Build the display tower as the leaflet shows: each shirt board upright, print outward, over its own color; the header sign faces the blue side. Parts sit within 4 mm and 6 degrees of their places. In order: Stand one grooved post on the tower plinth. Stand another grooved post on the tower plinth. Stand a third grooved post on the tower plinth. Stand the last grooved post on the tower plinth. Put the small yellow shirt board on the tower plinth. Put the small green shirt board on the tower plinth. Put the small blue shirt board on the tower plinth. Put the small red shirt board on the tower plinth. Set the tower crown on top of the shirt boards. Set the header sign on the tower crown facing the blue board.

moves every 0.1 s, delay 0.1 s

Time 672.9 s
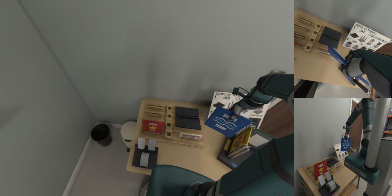C550 R608631321467580450545560566000t520562613i523571591m505574597e564534265 E518550

R553492462500504500500
R553495461500504500500
R554498461500504500500
R555501462500503500500
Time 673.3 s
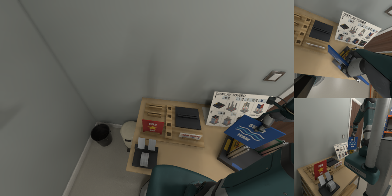C550 R630628305463580452549560563000t520562613i523571591m505574597e570535262 E518550

R553503462500503500500
R546504467500502500500
R539504472500502500500
R527503481
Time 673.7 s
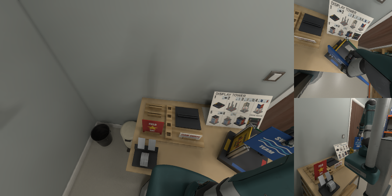C550 R649629291461580454551560561000t520562613i523571591m505574597e581538262 E518550

R517502488
R508500495
R503500498
hold
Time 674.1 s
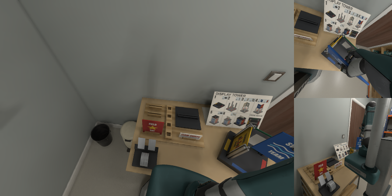C550 R653630288461580454551560561000t520562613i523571591m505574597e584540262 E518550

hold
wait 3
R500503502500498500500
R500507503500497500500
R500509503500497500500
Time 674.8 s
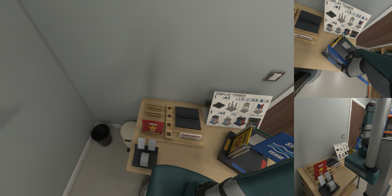C550 R653631288462580453550560562000t520562613i523571591m505574597e585540262 E518550

R500508502
R500508501
R500508500
R500508500
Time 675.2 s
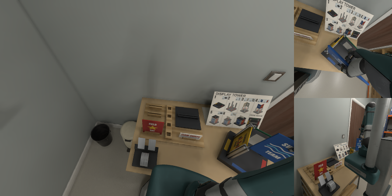C550 R653635289463580453549560563000t520562613i523571591m505574597e586541263 E518550

R500507500
hold
hold
hold
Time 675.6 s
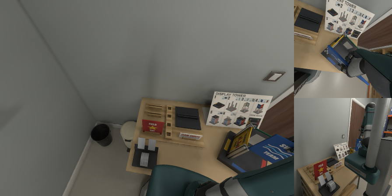C550 R653637289463580453549560563000t520562613i523571591m505574597e587541263 E518550

R500505500
R501511501
R501516501
R502520502
R501525501
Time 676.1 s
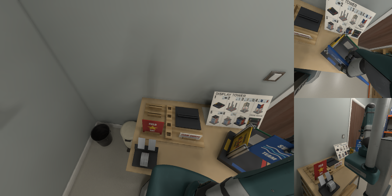C550 R654642289463580452549560563000t520562613i523571591m505574597e589543264 E518550

R501530501
R500534500
R500536500
R500537500
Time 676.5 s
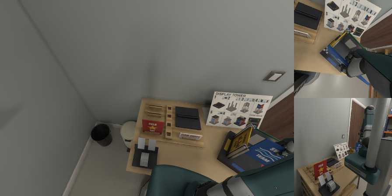C550 R654655289462580452549561563000t520562613i523571591m505574597e595547267 E518550

R500537500
R500537500
R500536500
R500535500500501499500
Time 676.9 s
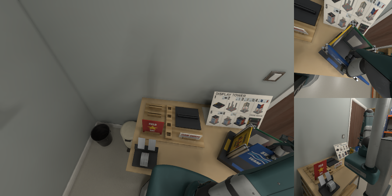C550 R654671289462579452549561563000t520562613i523571591m505574597e603553270 E518550

R500531500
R500524500
R500517500
R500512500
